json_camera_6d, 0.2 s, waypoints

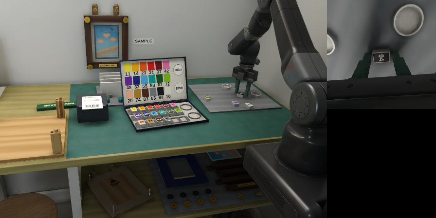R 385 -81 1444, -5 89 45, 74 34 -59, 43. Base. Camera 1382, 5 -89 -45
{"arm": {"position": [0.385, -0.081, 1.444], "rotation": [0.675, -0.297, 0.676, 0.736, 0.336, -0.587], "gripper": 0.043}, "base": [0.000, 0.000, 0.000]}

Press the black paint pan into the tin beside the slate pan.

{"arm": {"position": [0.385, -0.080, 1.445], "rotation": [0.675, -0.299, 0.674, 0.736, 0.341, -0.585], "gripper": 0.003}, "base": [0.000, 0.000, 0.000]}
